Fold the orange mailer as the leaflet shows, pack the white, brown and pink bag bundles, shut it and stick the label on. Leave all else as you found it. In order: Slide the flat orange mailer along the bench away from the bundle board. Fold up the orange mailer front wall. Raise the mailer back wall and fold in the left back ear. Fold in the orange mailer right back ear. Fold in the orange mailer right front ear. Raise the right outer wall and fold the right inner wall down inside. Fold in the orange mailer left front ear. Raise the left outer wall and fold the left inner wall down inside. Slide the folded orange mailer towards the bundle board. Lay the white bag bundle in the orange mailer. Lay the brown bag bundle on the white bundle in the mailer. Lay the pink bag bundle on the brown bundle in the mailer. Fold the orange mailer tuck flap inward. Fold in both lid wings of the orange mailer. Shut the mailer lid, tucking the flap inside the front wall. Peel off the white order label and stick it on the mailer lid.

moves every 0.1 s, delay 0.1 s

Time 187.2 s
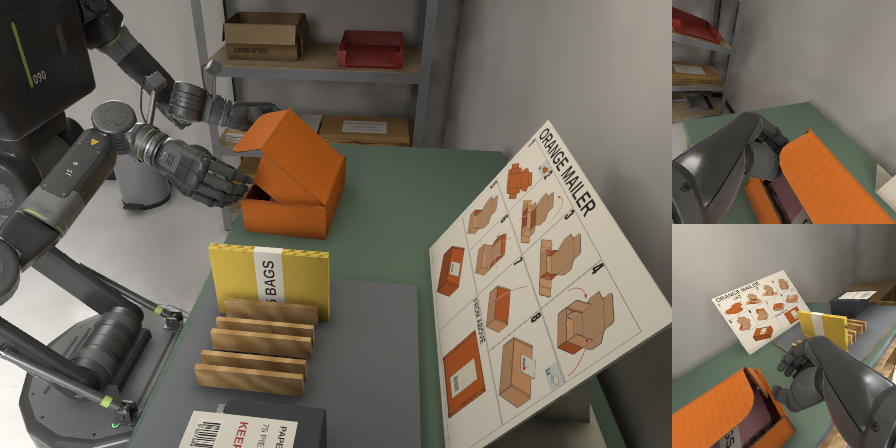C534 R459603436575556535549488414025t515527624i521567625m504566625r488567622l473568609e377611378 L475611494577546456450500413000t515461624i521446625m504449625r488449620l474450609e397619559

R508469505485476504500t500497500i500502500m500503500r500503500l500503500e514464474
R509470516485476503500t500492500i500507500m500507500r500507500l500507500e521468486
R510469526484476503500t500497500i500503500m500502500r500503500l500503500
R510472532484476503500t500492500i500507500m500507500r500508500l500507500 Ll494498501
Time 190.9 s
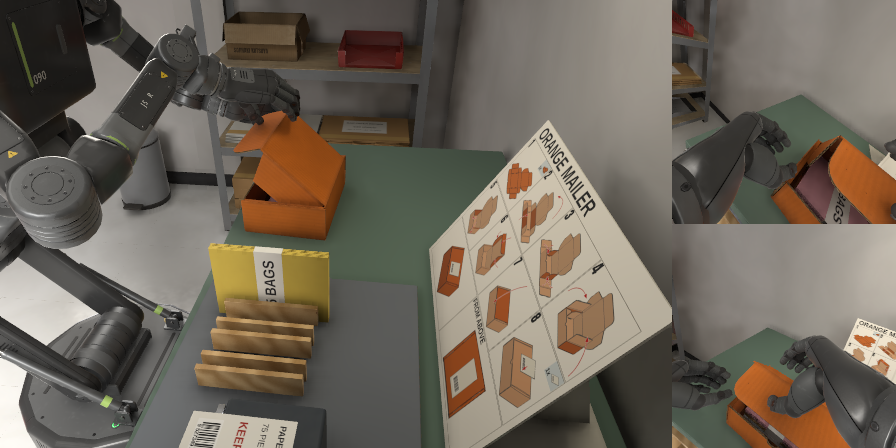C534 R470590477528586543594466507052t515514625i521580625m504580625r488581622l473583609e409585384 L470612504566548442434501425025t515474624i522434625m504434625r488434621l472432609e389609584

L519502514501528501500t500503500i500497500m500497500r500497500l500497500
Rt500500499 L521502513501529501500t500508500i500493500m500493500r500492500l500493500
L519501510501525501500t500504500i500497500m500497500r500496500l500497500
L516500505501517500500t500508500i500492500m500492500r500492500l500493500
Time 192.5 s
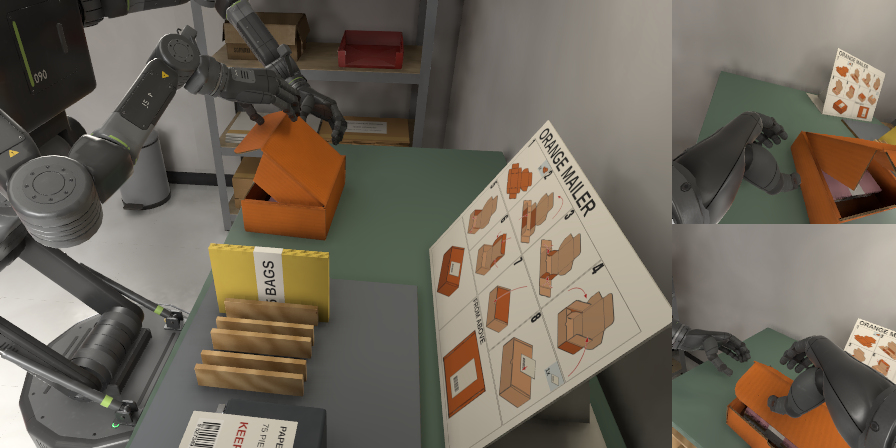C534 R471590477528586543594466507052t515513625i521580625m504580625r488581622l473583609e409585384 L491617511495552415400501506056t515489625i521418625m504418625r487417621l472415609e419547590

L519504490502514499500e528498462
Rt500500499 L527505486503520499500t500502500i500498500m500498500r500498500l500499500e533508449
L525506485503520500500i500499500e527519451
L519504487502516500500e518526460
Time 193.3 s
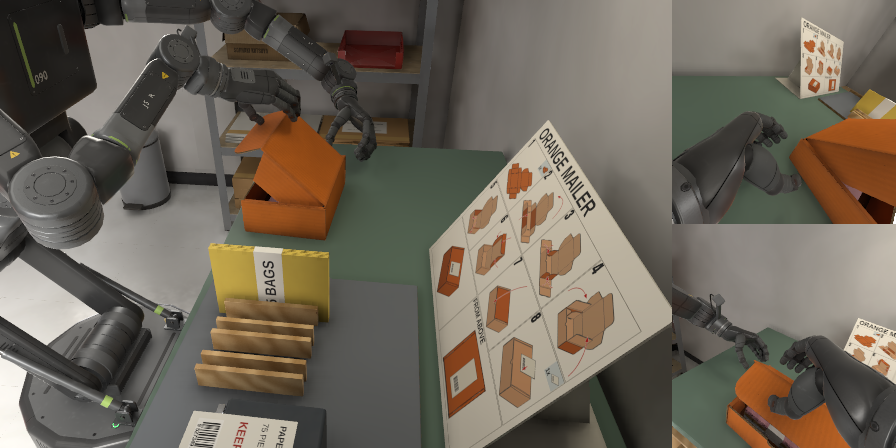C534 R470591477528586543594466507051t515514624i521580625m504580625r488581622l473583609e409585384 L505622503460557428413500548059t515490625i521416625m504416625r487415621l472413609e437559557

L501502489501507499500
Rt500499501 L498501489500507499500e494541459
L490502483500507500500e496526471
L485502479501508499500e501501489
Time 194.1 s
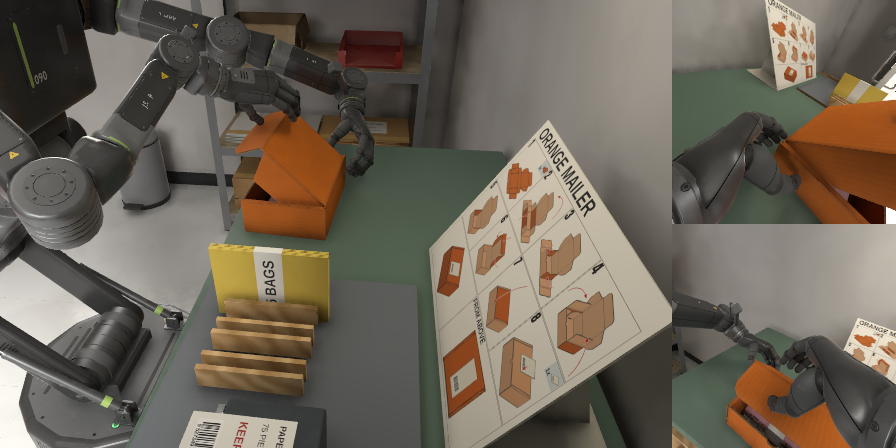C534 R470591477528586543594466507052t515513625i521580625m504580625r488581622l473583609e409586384 L501624492447559439424500565059t515490625i521416625m504416625r487415621l472413609e437573540

hold
Rt500500499
R499501500499502499500 L498499500
R498506500496507498500t499500499 L497499501
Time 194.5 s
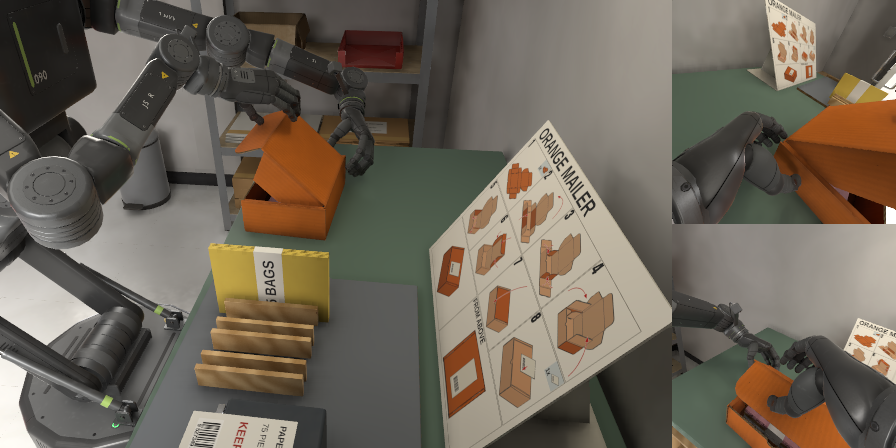C534 R470591477528586543594466507052t515513625i521580625m504580625r488581622l473583609e409585384 L501624492447559439424500565059t515490625i521416625m504416625r487415621l472413609e437573540

R498511501492511497500t499500500 L496499501
R500512502490513495500
R503512502489512495500
R506512502489511496500
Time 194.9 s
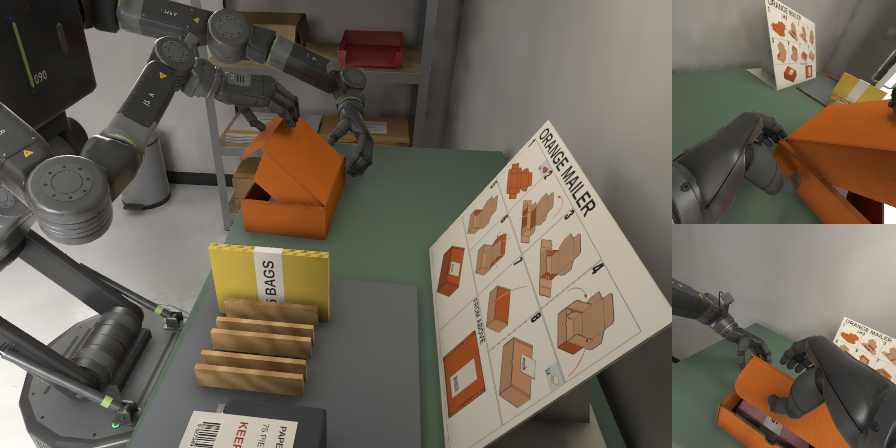C534 R471595477537588530592462497051t515514624i521580625m504580625r488581622l473583609e411588390 L501624492447559438424500565059t515490625i521416625m504416625r487415621l472413609e437570543

R507511502491510497500
R506512502492509499500t499500500e508499517
R504513501493508500500
R501513501493508502500
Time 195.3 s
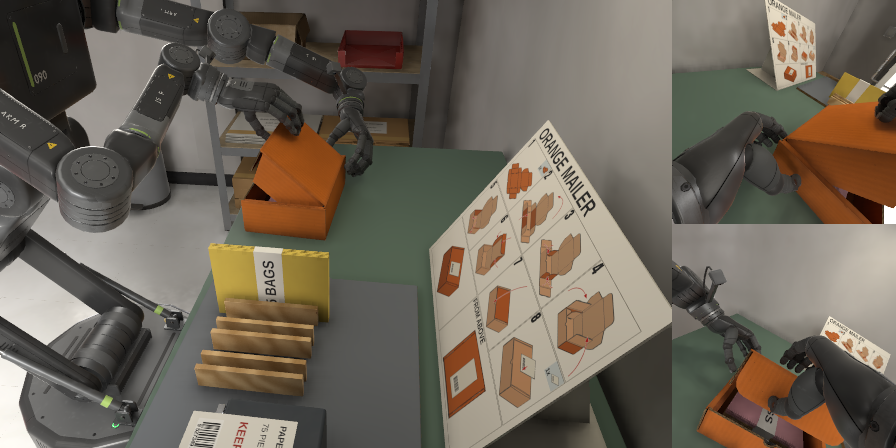C534 R474600477544589511590457489053t514513624i521580625m504580625r488581622l473583609e415588399 L501624492447559438424500565059t515490625i521416625m504416625r487415621l472413609e437570543

R499513502494507503500t500501501
R499507501497504502500
Rt501502501
Rt502500500
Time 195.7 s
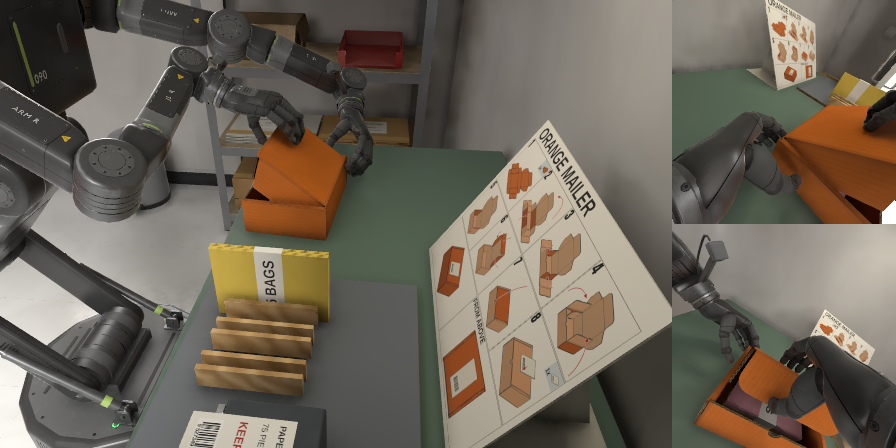C534 R474605478541591499590459484054t513511625i521580625m504580625r488581622l473583609e417589405 L501624492447559438424500565060t515490625i521415625m504416625r487415621l472413609e437570543

Rt502504500i500498500m500499500r500495500l500494500
Rt502508499i500496500m500498500
Rt501508499
R499504500499501501500t501508499i500496500m500498500r500499500l500498500 L500498499
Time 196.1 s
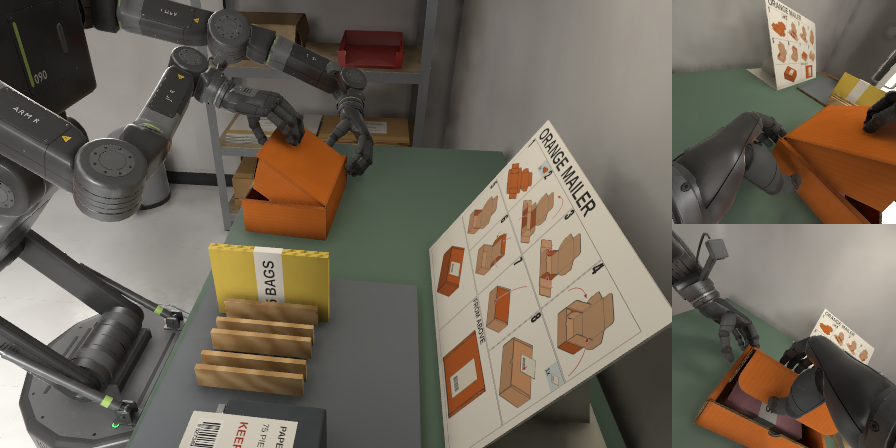C534 R474605477541591499590459484052t514512624i521579625m504580625r488578622l473578609e417589406 L501624492447559438424500565060t515490625i521415625m504416625r487415621l472413609e437570543

R499509501497502502500i500496500m500497500l500498500 L500498498e496523477
R499513501497502504500t501506500m500498500 L498498498500501500500e494522476
R500515500497502504500t501504500i500498500
R499515500498502504500t500503500i500499500
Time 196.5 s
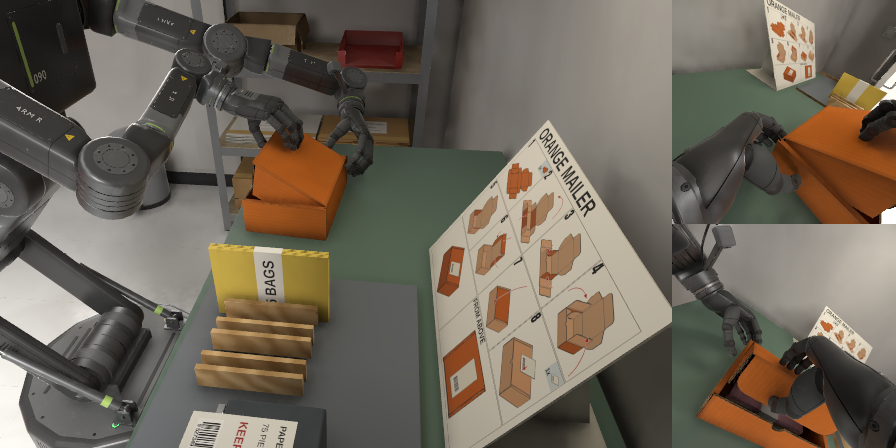C534 R473608478538592495591462483050t514513624i521577625m504579625r488577622l473576609e417589408 L501624492447559439424500565060t515490625i521416625m504416625r487415621l472413609e436577536

R497515500500501504500i500501500
R497511500501500504500t500504500m500500501
Rt500504500
Rt501505500
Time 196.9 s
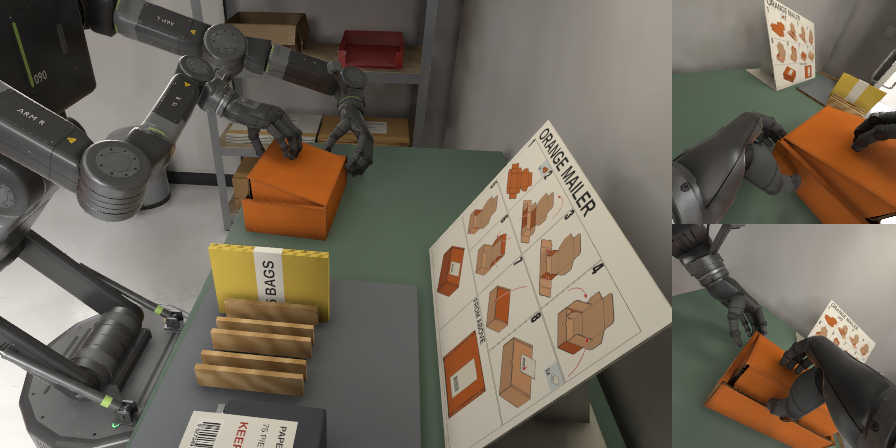C534 R472613478534594493592465482054t514509625i521578625m504579625r488577622l473576609e416591409 L501624492447559439424500565060t515490625i521415625m504416625r487415621l472413609e436577536

R500502499t501507500i500499500m500499500
Rt501509500i500498500m500498500r500499500
Rt501510500
R500502499501500503500t501507500m500499500
R498504499502500509500t500501500i500499500r500501500
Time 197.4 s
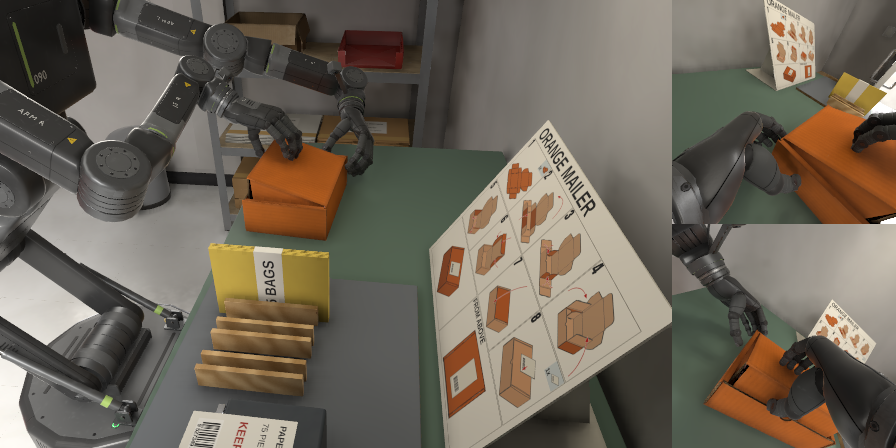C534 R472613478534594493592465482054t514509625i521578625m504580625r488576622l473576609e416591409 L501624492447559439424500565060t515490625i521415625m504416625r487415621l472413609e436577536

R496506500503500515500t500499500i500501500m500501500l500501500e502498502
R496507500504500518500t500498500i500501500r500502500e502497503
R498506500504500518500t500499500 Le500501499
R499506500504499518500t500501500
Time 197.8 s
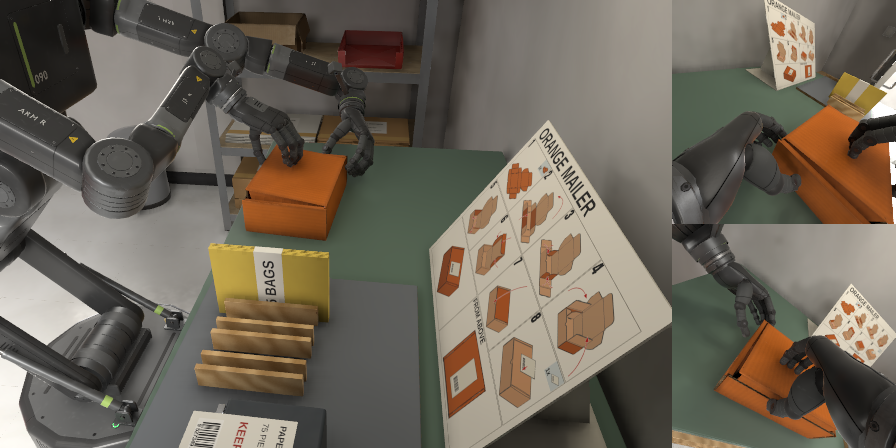C534 R471615478517599497597483481057t514509625i521580625m504582625r488577622l473576609e417591410 L501624492447559439424500565060t515490625i521416625m504416625r487415621l472413609e436577536

R499506499504499516500
R499503499502500510500
R498503500i500497500
hold
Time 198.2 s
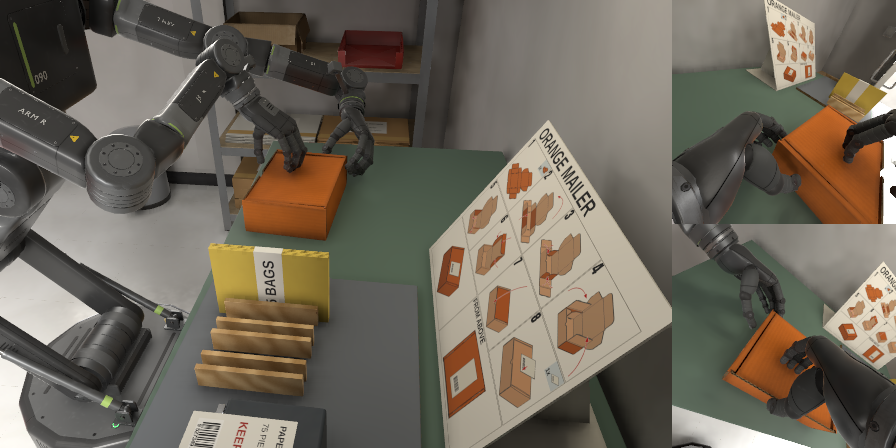C534 R470617479496600501598505481057t514509625i521582625m504581625r488578622l473576609e418590412 L501624492447559439424500565059t515490625i521416625m504416625r487415621l472413609e435578535

Ri500496500
Ri500495500
hold
R498499499i500494500 L499497500t500503500i500497500m500497500r500497500l500497500e501495505
R498487498e505488497 L501490502e505481517
R499473493500500498500t501502499i500499500m500501500r500504500l500508500e510474487 L501483503t500504500i500497500m500497500r500497500l500497499e508466531
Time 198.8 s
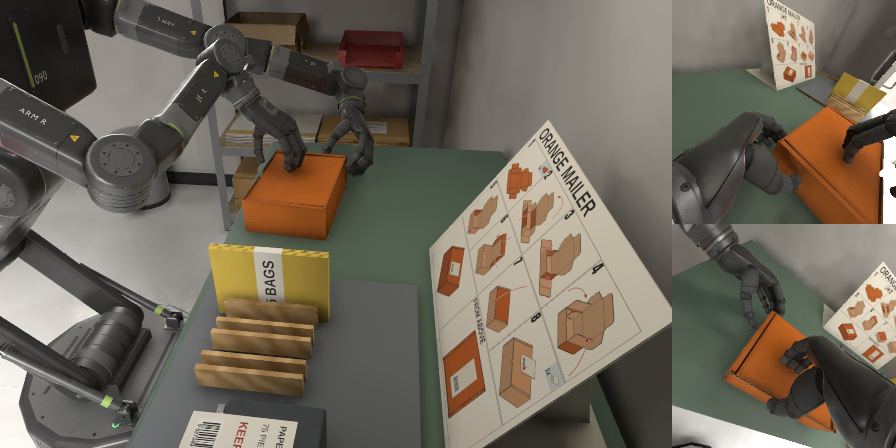C534 R470617479495600501598505481056t514509625i521580625m504581625r488578622l473576609e418590413 L501624492447559439424500566061t515491625i521415625m504415625r487415621l472412609e436577536

R500467478498500491500i500504500e508468471 L500477504501499499500i500497500m500497500r500497500l500498499e506461538
R500471465497500487500t500502500l500505500e500477462 L498477505504497498500e501463537
R500476461498500487500i500503500e493487462 L497477508509495496500e496458539
R500480462498500487500 L496477510512493494500e493455539
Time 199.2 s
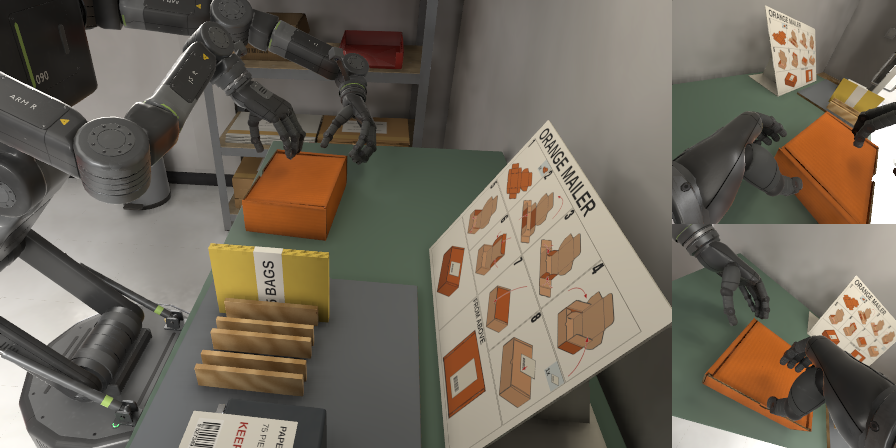C534 R471605470506600499598494481054t515512624i521580625m504582625r488582622l473584609e421579402 L502616494449561439423499564068t515495625i521411626m504411625r487411621l472409608e438561551

R500482463497500487500t500501500i501500500r500499500 L495478511513493493500r500501500l500501501e491457531
R502479456497501484500m500499500 L494478510514498491500i500501500m500501500l501503501
R502476448496501481500t500502500i500499500m500498500l499499500 L492479508516504489500t500498500i500502500m500502500r500502500l500502501
R502474443496500480500t500505500i499498500m500499500 L490482503516511489500t501495500m500501500
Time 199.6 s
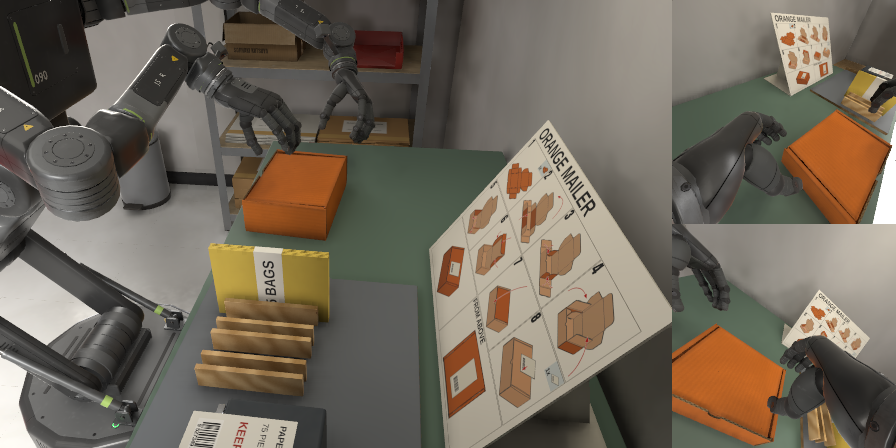C534 R472598456524597495595476482054t515512624i521581625m504582625r488582622l473584609e414576385 L502608499460574446418496557069t515495625i521411626m504411625r487411621l472409609e434542565

R501474442496500480500t500502500m500498500r500498500l500499500e463490452 L489485500515515490500t500499500m500502500r500502500l500502500e498480496
R500478443496501481500t500504500i500498500m500499500l500499500e459490456 L488489498514519490500t500498500i500502500r500502500l500502500e499489495
R499481444496502482500t500501500m500498500r500498500l500498500e454491459 L487491499513521490500t500492500i500505500m500503500r500504500l500503500e500492494
R495487444496503484500t500503500i500498500m500499500e451492463 L487492498513523491500t500497500i500504500m500504500e501492491
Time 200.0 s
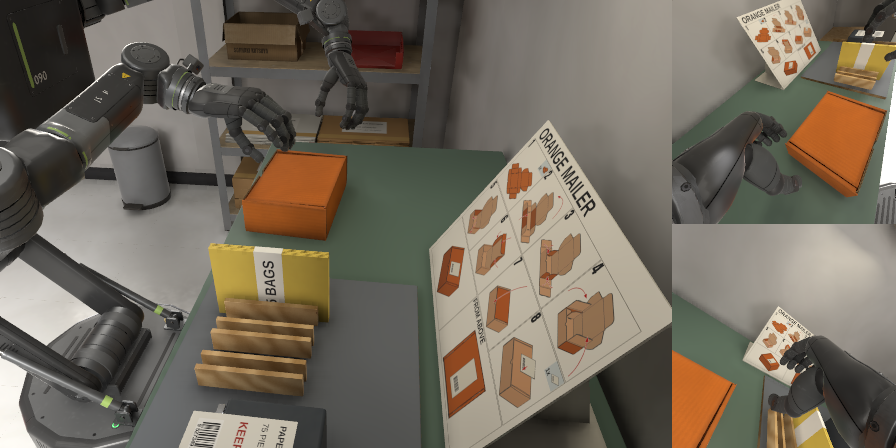C534 R475586428554583489581444483048t515516624i521579625m504580625r488580622l473583609e398573364 L498601501467591475431494572064t515492625i521413625m504413625r487413621l473413609e432531564

R492492441496504486500t500501500m500498500r500498500l500498500e447491466 L486493497513524491500t500495500i500503500m500503500r500504500l500503500e501494490
R489496440497504488500t500503500i500498500m500499500l500498500e447489472 L486493496513524491500t500500499i500502500r500502500l500501500e502493492
R488497439497505488500t500507499i500496500m500498500r500497500l500497500e447486477 L486492496512524491500t500498500r500503500l500503500e500491491
R487500440497505489500t500501500i500499500m500500501e450484482 L485494497512524491500t500491499i500506500m500503500e501489490
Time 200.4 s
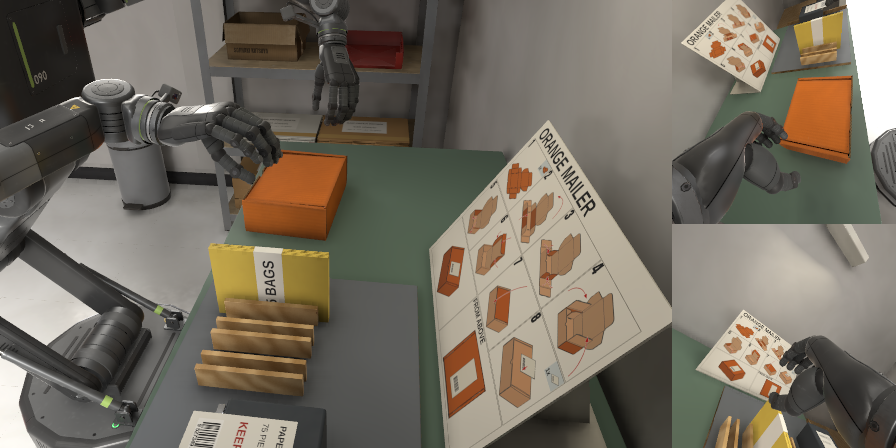C534 R473581402570569482567428483044t515518624i521577625m504578625r488578622l472580609e376568350 L493599501477597504458486590054t515486624i521418625m504417625r487418621l473416609e433528561

R487502442497505490500t500505499i500497500m500498500r500497500l500497500e455483487 L486495498512522492500t500500501i500501500m500501500r500502500e499491493
R485506443497505490500t500498500i500499500m500498500e460483491 L491496499508514495500t500493500i500504500m500503500e500496496
R483512445497505491500t500501500m500499500r500498500l500498500 Lt500504500i500499500
R481519448497505492500t500506499i500496499m500498499 Lm500502500
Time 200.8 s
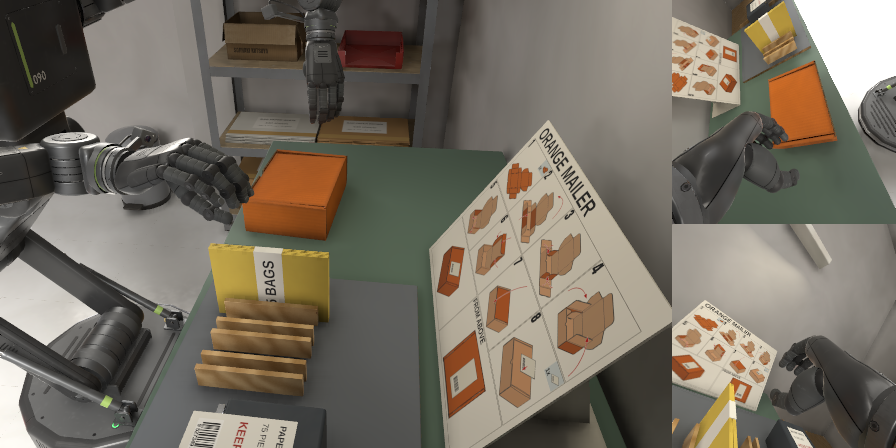C534 R467582375579556473553417482037t515523624i521574625m504576625r488575622l473577609e356561343 L488597500492597525484474595048t515483625i521421626m504418625r487420621l473418609e432524558

R479524451497505493500t500500501i500498500m500496500r500498500l500498500 Li500499500
R477527452497505493500t500502500i500498500m500498500
R476529453498504493500t500498501r500498500l500498500
R478529455498504494500t500501500
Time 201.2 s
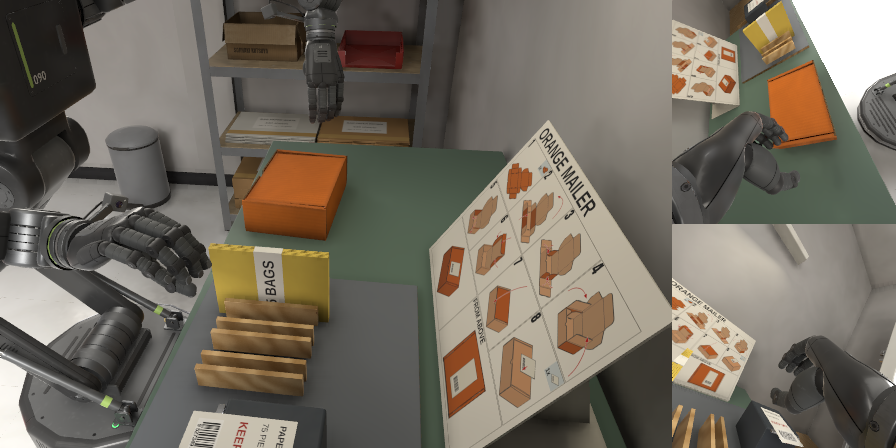C534 R459592352582546465542411483033t515524624i521571625m504573625r488573622l473575609e346556342 L488597500492596525484474595050t515486624i521421626m504420625r487420621l473418609e432524558

R481529457498504495500t500505499i500498500m500498500r499498500l500498500
R489529465498503496500t500501500i500501500m500499500
R497528473499502498500t500505499i500498500m500499500r500498500l500498500
R503526479t500499500i500499500m500498500l500498500
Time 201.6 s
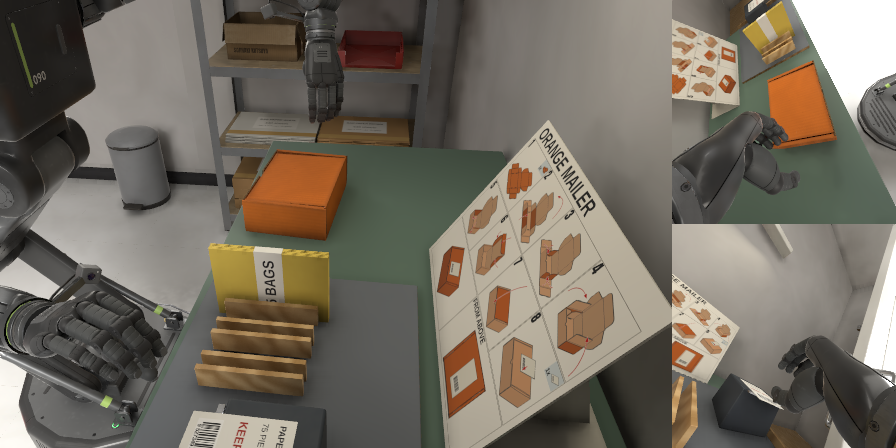C534 R451605333584538460534407484029t515527624i521570625m504572625r487571622l473573609e346559343 L488597500492596525484474595050t515486624i521421626m504420625r487420621l473418609e432524558

R505523483t500502500m500499500
R503513491t501508498i500496499m500497499
R501503498t500499500i500501500m499500500
Rt500503500i500498500m500498500
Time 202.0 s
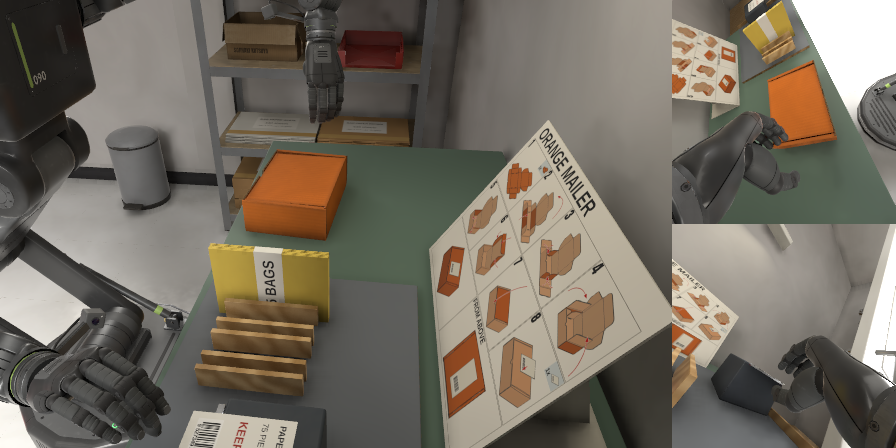C534 R453615326583538460534407483024t515530623i521568625m504570625r488569622l473571609e350565344 L488597500492596525484474595050t515486624i521421626m504420625r487420621l473418609e432524558

Rt499494502i500501501
hold
hold
R499498501t500498500
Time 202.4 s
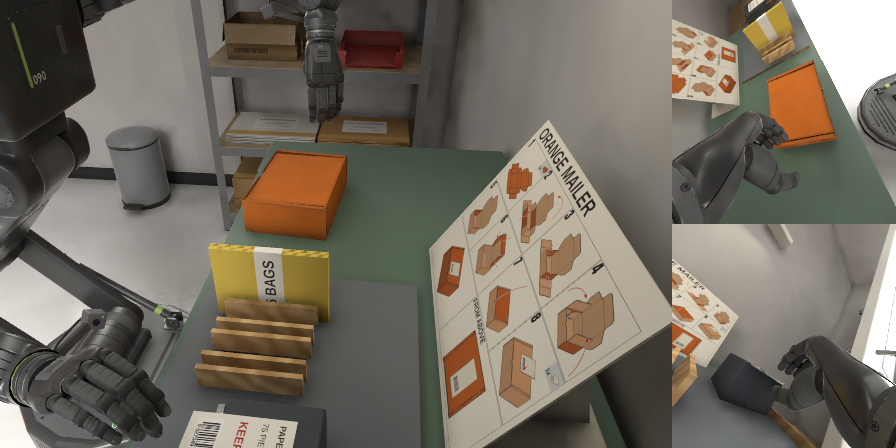C534 R453615326583538460534407483026t515527625i521568625m504568625r488569622l473571609e350565344 L488597500492596525484474595050t515486624i521421626m504420625r487420621l473418609e432524558

R498497502 L498500502
hold
hold
hold
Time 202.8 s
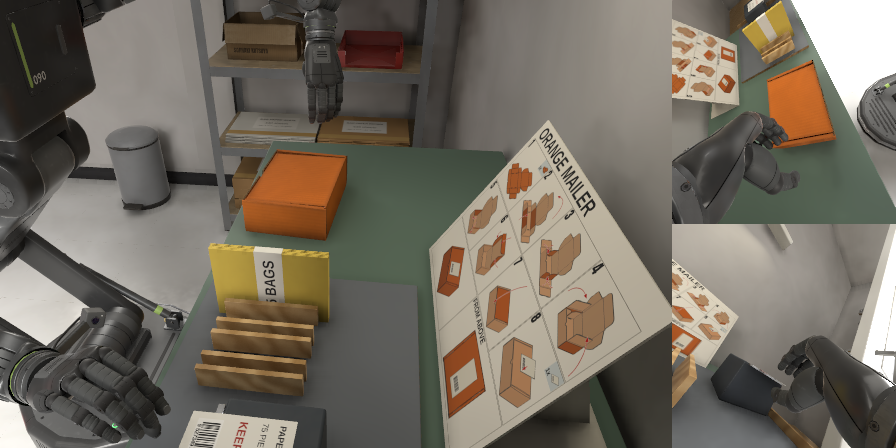C534 R453615326583538460534407483028t515525625i521568626m504568625r488569622l473571609e350565344 L488597500492596525484474595050t515486624i521421626m504420625r487420621l473418609e432524558

R515500495t500501500i500499500m500499501r500499500l500499500
R529500489t500503500i500497500m500498501r500497500l500497500e519514504
R528499489t501504499m499500500r500497500e519512504 L500499500
R519498493t501509498i500495499m500498499
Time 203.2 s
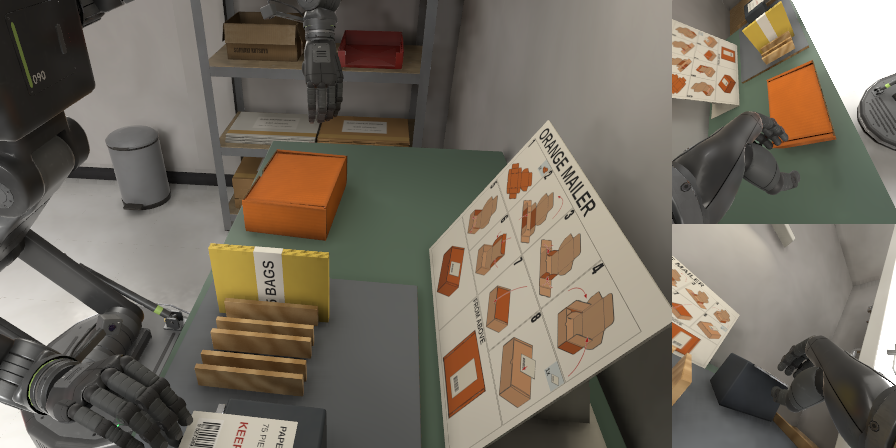C534 R459615323583538460534407483026t515526625i521567626m504568626r488568622l473570609e354568345 L488597501492596525484474595050t515486624i521421626m504420625r487420621l473418609e432524558

R509499498t500501500i500499500m500498500
Rt500498501
hold
Rt500501500i500497500m500497500r500497500l500497500
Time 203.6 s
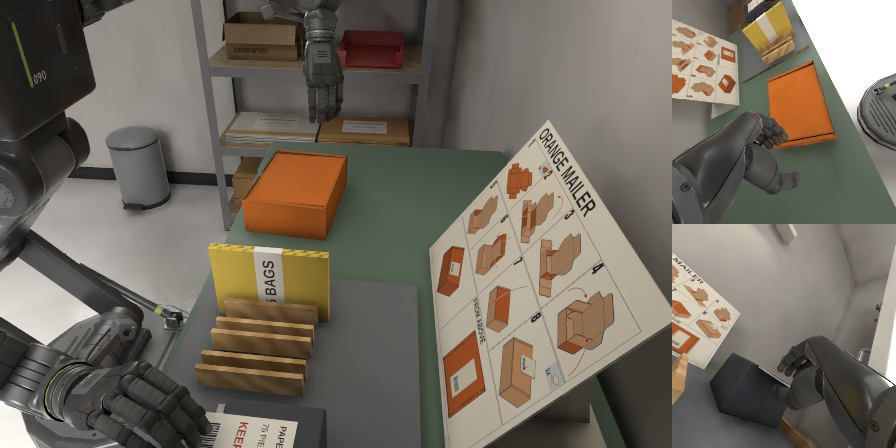C534 R464616321583538460534407483021t515529624i521565625m504565626r488566622l473568609e357570345 L488597500492596525484474595050t515486624i521421626m504420625r487420621l473418609e432524558

R499498500t500505500i500495500m500494500r500495500l500495500
Ri500494500r500495500l500495500
Rt500504500i500494500m500494500r500495500l500495500
Rt500504500i500494500m500494500r500495500l500495500
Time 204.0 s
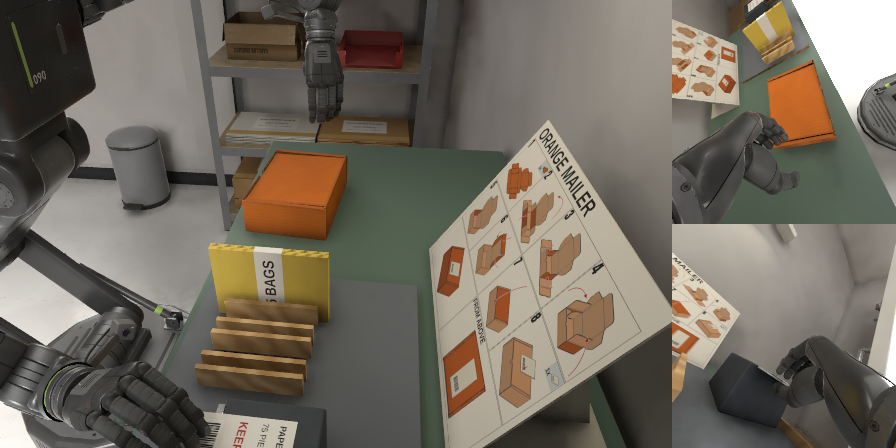C534 R464616321583538460534407483011t515533624i521559626m504560626r488561622l473563609e357570345 L488597500492596525484474595050t515486624i521421626m504420625r487420621l473418609e432524558

Rt500504500i500494500m500494500r500495500l500495500
Rt500504500i500494500m500494500r500494500l500495500
Rt500505500r500494500l500495500
Rt499505500i500498499m500499499l500496500
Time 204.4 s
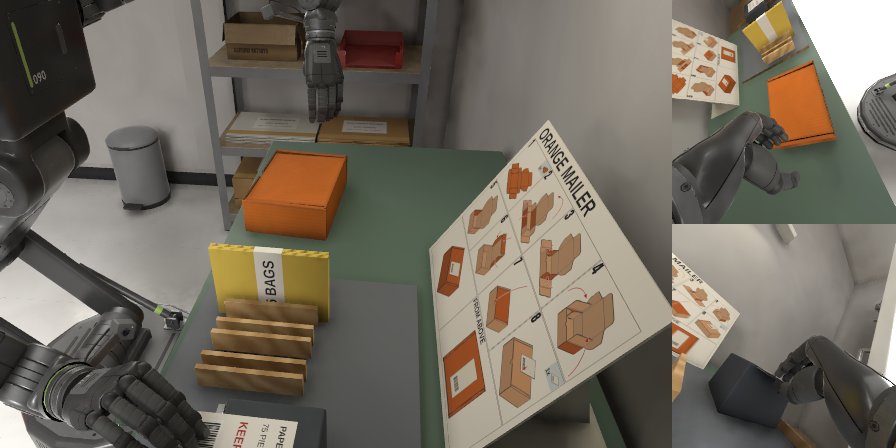C534 R464615321583538460534407483001t516537625i521553626m504553626r488554622l473556609e357570345 L488597500492596525484474595050t515486624i521421626m504420625r487420621l473418609e432524558

Rt500505498i500495498m500497498r500494500l500493500
R500499501t501510496i500493498m500496498
Rt502515494i499492497m501495498r500497499
R499500501500500500500i499493497r500497498
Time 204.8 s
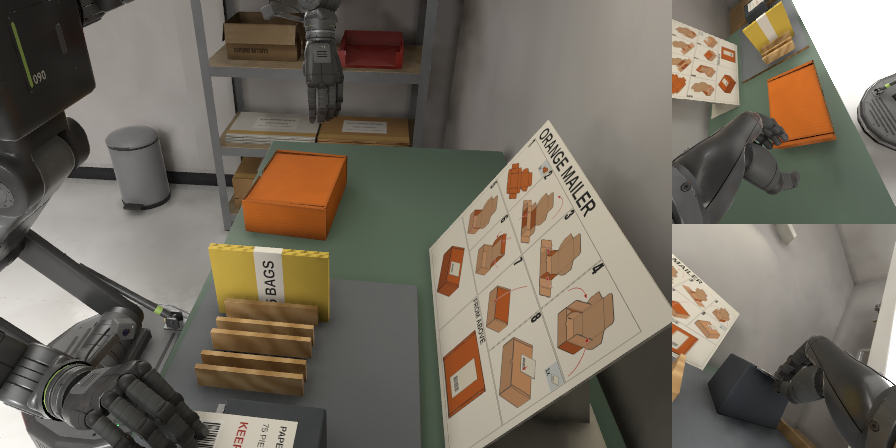C534 R464615321583537459534407484000t515538625i521551626m504552625r487550623l473549610e357570345 L488597500492596525484474595050t515486624i521421626m504420625r487420621l473418609e432524558

hold
R499498501i500492497
R500493501
R502487501
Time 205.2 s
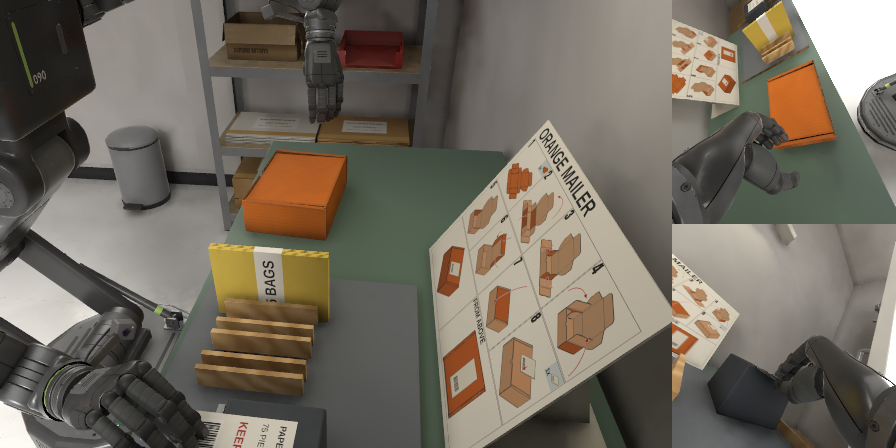C534 R464615321583537459534407484000t515539624i521551626m505552625r487550622l473549609e357570345 L488597500492596525484474595050t515486624i521421626m504420625r487420621l473418609e432524558

R503481502
R503479503
R503476503
R503473503
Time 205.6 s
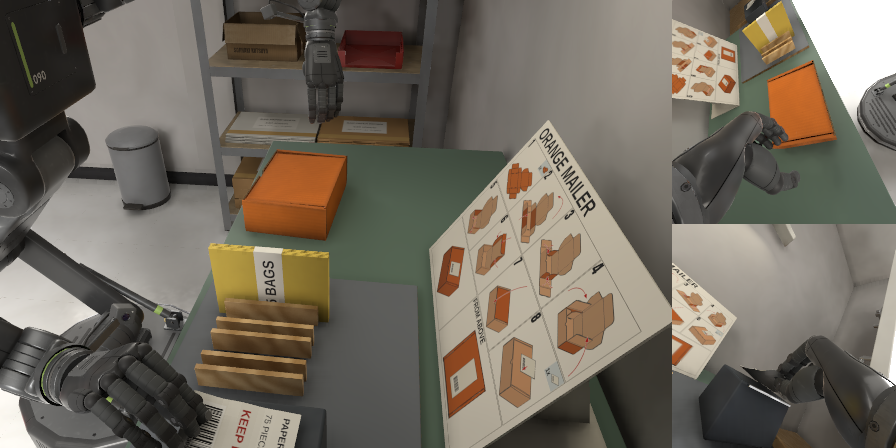C534 R466607321583538459534407483000t516540624i521551626m505551625r487548621l473549609e355567344 L488597500492596525484474595050t515486624i521421626m504420625r487420621l473418609e432524558

R502463507
R500455510
R498453514
R498455519
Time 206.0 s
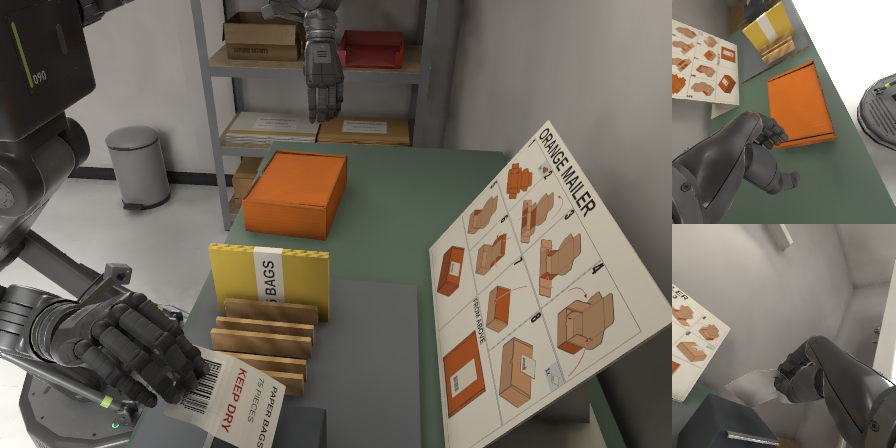C534 R467591324583538459534407483000t516540624i521551626m505551625r487547621l473549609e351560343 L488597500492596525484474595050t515486624i521421626m504420625r487420621l473418609e432524558

R500465530
R502476541500501500500
R503487552
R504494558500502499500
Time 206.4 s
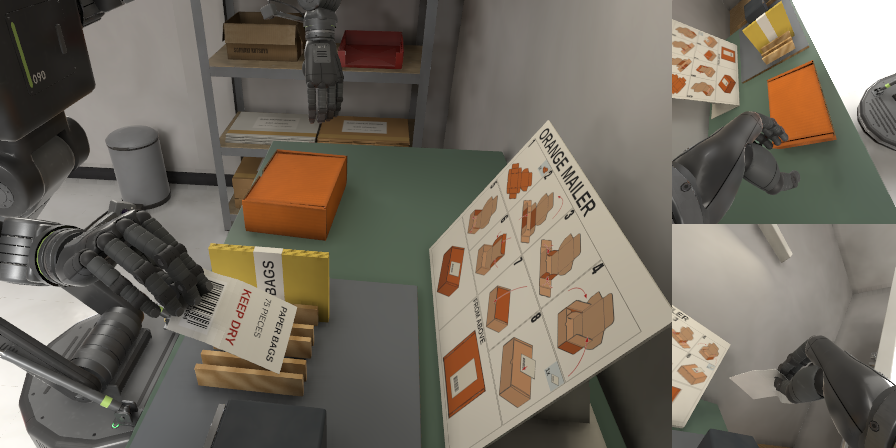C534 R467578339583538458534407483000t516540624i521551626m505551625r487547621l473549609e347556342 L488597500492596525484474595050t515486624i521421626m504420625r487420621l473418609e432524558

R504496560e525516503
R504496561499502500500
R504495561t500511495i499491496m499498499r501498499
R504497561500501500500
